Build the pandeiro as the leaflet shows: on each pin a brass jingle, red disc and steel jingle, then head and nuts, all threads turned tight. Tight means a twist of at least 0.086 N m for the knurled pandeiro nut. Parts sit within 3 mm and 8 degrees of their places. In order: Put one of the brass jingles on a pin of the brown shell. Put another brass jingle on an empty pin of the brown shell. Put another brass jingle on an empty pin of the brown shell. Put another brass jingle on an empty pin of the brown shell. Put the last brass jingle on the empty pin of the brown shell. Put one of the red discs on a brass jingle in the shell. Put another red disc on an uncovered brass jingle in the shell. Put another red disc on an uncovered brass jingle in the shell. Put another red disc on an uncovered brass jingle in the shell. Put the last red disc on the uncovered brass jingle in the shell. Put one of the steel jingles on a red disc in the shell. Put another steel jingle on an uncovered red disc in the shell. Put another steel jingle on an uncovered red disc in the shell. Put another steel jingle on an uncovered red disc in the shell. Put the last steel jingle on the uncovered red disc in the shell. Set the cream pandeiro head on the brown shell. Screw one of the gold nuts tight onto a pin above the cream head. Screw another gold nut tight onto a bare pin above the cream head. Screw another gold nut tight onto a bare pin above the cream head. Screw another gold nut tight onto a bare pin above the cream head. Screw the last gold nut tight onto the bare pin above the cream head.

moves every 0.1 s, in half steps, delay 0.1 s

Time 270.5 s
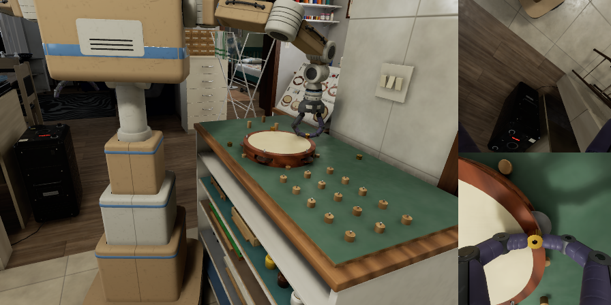C523 R573588489500600500600500499011t500486629i500514631e535491461 L327571563500600500453500412126t500601626i500399629e281479547

R497496497498450501500t500499500i500501500
R497496497500410500500t500497500i500503500
R499496498500386500500t500494500i500504500
R500496500500380500500t500494500i500504499
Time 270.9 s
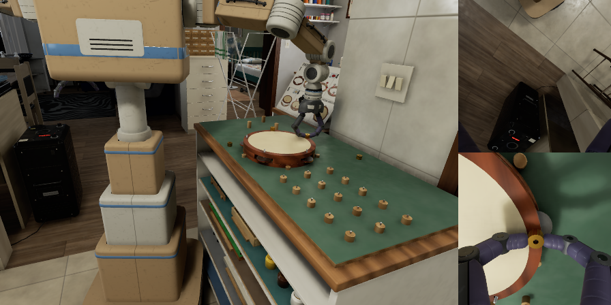C523 R572588489500600500596500530015t500485630i500516632e536488462 L327571563500600500453500412126t500601626i500399629e281479547

R498496501500384500500t500497500
R499496498502382499500i500501499
R499498498502380499500
R499498498500384500500i500499500e508476514
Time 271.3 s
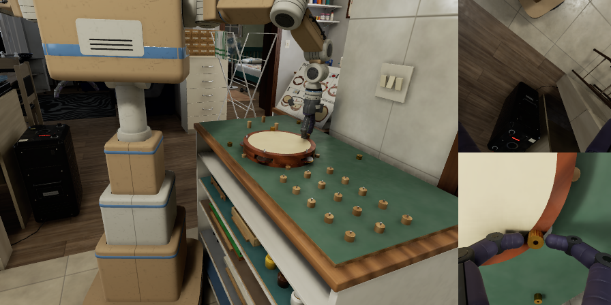C523 R572588489500600500541500591023t500480630i500520631e539481465 L327571563500600500453500412126t500601626i500399629e281479547

R498496499500386500500
R498496499500384500500
R498498499500384500500
R499498498500384500500
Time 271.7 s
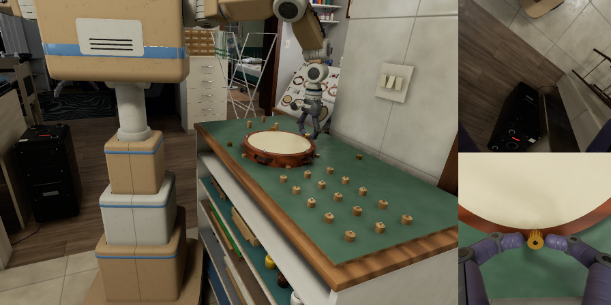C523 R572588489500600500461500592022t500480630i500519630e541476469 L327571563500600500453500412126t500601626i500399629e281479547

R499496498500384500500
R497496497502382499500e509482522
R498496499502382499500
R498496499500384500500
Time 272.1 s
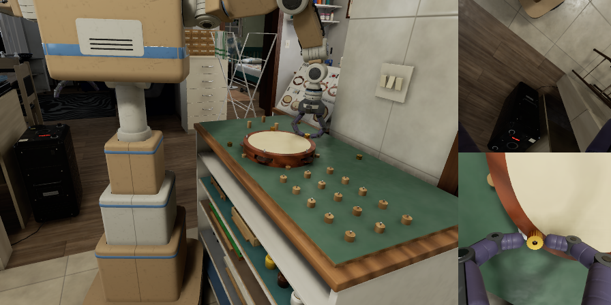C523 R572588489500600500403500525022t500480630i500519630e544470476 L327571563500600500453500412126t500601626i500399629e281479547

R498498499500380500500
R499498496500384500500e507490525
R499496496502384499500
R499496498502384499500
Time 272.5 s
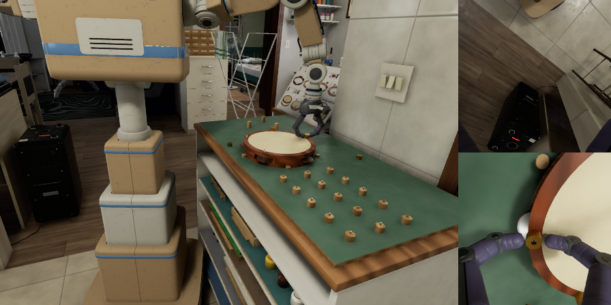C523 R572588489500600499411499454022t500480630i500519630e545468481 L327571563500600500453500412126t500601626i500399629e281479547

R498496499500384500500
R498498499500380500500
R498498499500382500500e505496524
R499496496502386499500
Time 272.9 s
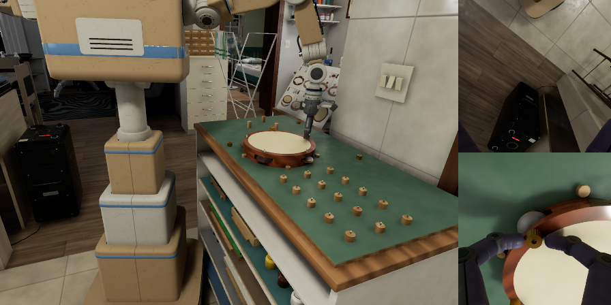C523 R572588489500600499484499401022t500480630i500519630e547466488 L327571563500600500453500412126t500601626i500399629e281479547

R499496496502384499500
R498496499500384500500
R498498499500382500500
R498498499500390500500
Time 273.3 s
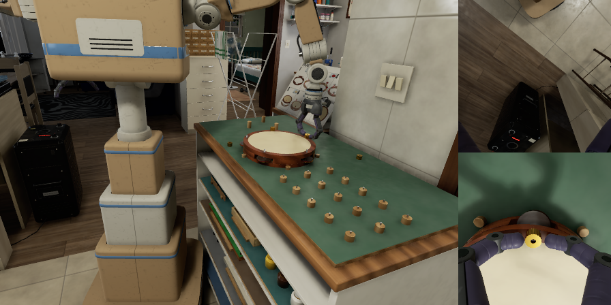C523 R572587489500600500552500415022t500480630i500519630e548465492 L327570563500600500453500412126t500601626i500399629e281479547

R499498498502430499500e502502508
R499498496502470499500
R499496498
hold
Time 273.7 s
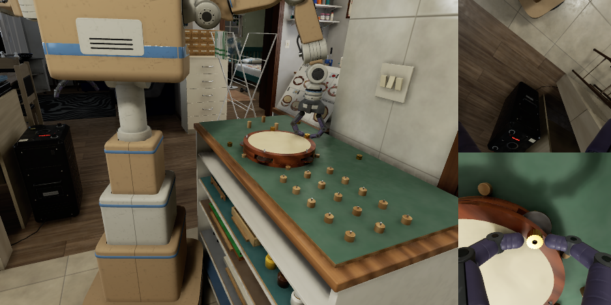C523 R572588489500600500588500453022t500480630i500519630e548466495 L327571563500600500453500412126t500601626i500399629e281479547

hold
R498498499498502501500t500505500i500495500
R498498499498506501500
R498498499500510500500i500495500
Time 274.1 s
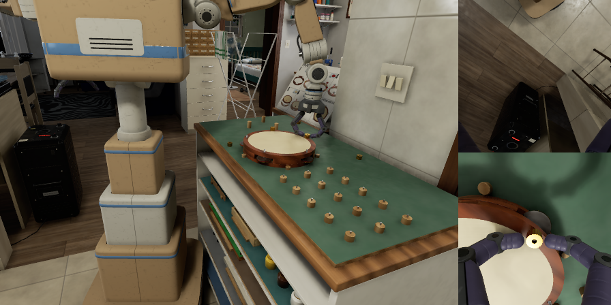C523 R572588489500600500588500453020t500481630i500518631e548465495 L327571563500600500453500412126t500601626i500399629e281479547

R498496499500518500500t500503500i500498500
R498496499500552500500t500504497i500490495
R498498499500588500500t500511492i500480487
R498498499501610498500t500516488i500473479
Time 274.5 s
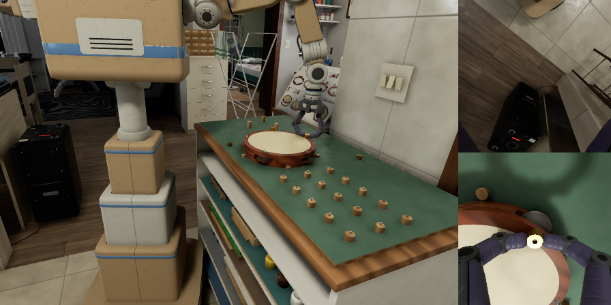C523 R572588489500600499579500438013t500485630i500515631e548465494 L327571563500600500453500412126t500601626i500399629e281479547

R498496499499614498500i500475481e494498473
R499496498500612500500t500517490i500473481
R499496496500610500500
R499496496499612498500t500517489e493504471
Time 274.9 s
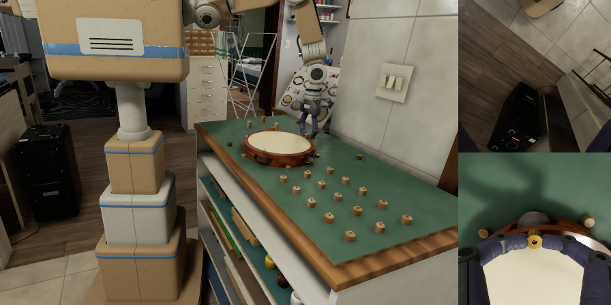C523 R572588489500600500513500401011t500486629i500513630e547466490 L327571563500600500453500412126t500601626i500399629e281479547

R499496498499612498500
R498496499500614500500
R499496498502612499500
R498496499502612499500e493512471
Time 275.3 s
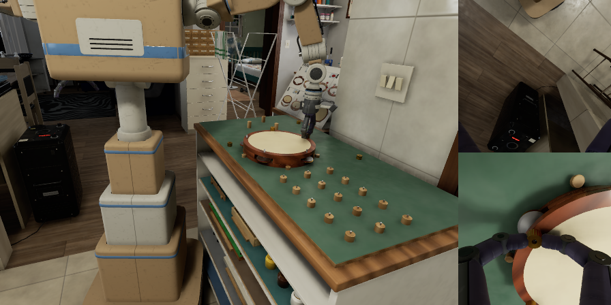C523 R572588489500600499431499428011t500486629i500513631e546467483 L327570563500600500453500412126t500601626i500399629e281479547

R498496499499610498500
R498496499500610500500
R498496499500612500500e492516471
R497496497500614500500
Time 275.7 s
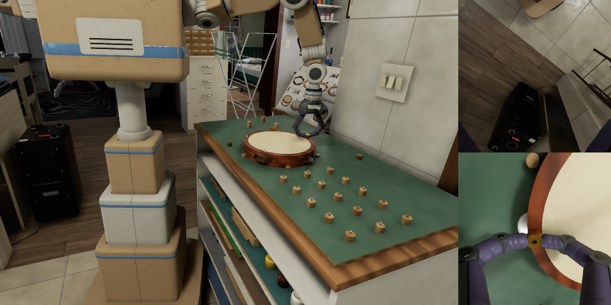C523 R572588489500600500401500487011t500486629i500513631e545469479 L327571563500600500453500412126t500601626i500399629e281479547

R497496497499612498500
R497496497499596498500
R498496499500584500500
R498496499500574500500e492518479
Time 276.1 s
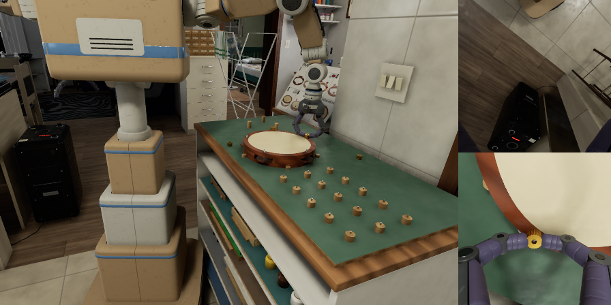C523 R573588489500600500419501559011t500486629i500513631e543472473 L327571563500600500453500412126t500601626i500399629e281479547

R498496499500574500500
R497496497500572500500
R497496497500572500500
R497496497499572498500
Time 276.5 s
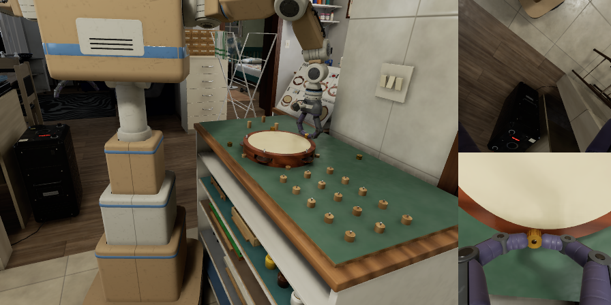C523 R573588489500600500466500594011t500486629i500513631e541476469 L327571563500600500453500412126t500601626i500399629e281479547

R497496497499572498500
R497496497500572500500
R495496497500572500500
R496496499500572500500
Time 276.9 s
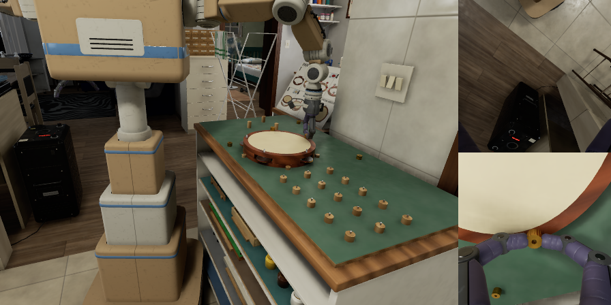C523 R573588489500600500516500599011t500486629i500513631e540480466 L327571563500600500453500412126t500601626i500399629e281479547

R495496497500572500500
R497496497500572500500e494522487
R497496497500568500500
R498496499500494500500
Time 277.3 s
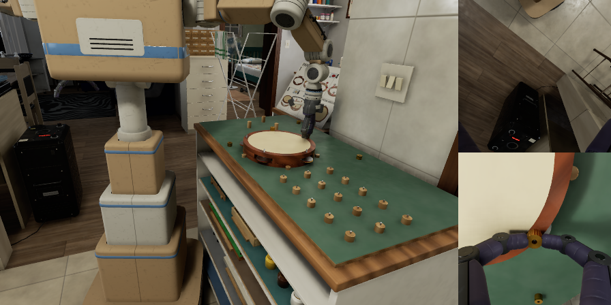C523 R573588489500600500557500582011t500486629i500513631e539482464 L327571563500600500453500412126t500601626i500399629e281479547

hold
hold
hold
hold
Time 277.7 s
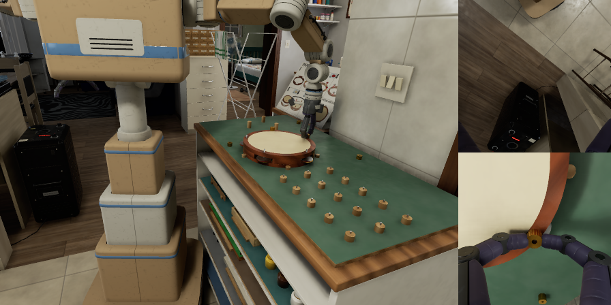C523 R573588489500600500556500583011t500486629i500513631e539483464 L327571563500600500453500412126t500601626i500399629e281479547

R497496497500512500500
R497496497500526500500i500473479
R497496497500534500500
R497496497500532500500
